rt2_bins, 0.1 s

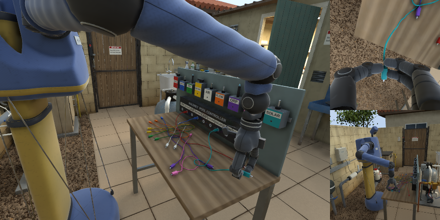R 696 -712 151, 1 -1 -100, 90 43 0, 3, tips 0 -15 158, 15 6 159, -15 14 160. Base. Camera 278 -1074 550, 31 89 -33, 94 -33 2

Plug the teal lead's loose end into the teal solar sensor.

0 138 136 138 127 128 150 255 128 128 128 128 128 128 128 128 128 128 128 128
